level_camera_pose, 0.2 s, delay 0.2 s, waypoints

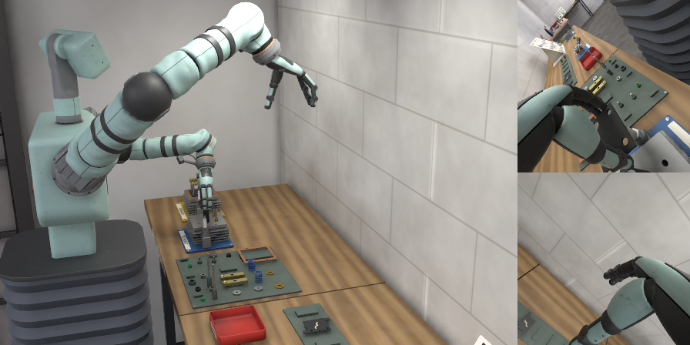R 61 292 1413, 0 100 0, 97 0 24, 81, tips 13 -10 103, 18 89 104, 3 90 105. L -194 723 1952, -5 100 -2, -26 1 97, 64, tips 13 0 105, 20 -77 105, 5 -78 105. Base. Camera 1756, -1 30 95, 100 3 0
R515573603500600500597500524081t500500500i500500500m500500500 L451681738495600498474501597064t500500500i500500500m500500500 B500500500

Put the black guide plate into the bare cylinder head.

L446680753493600498471500596050t500494501i500503500m500503500
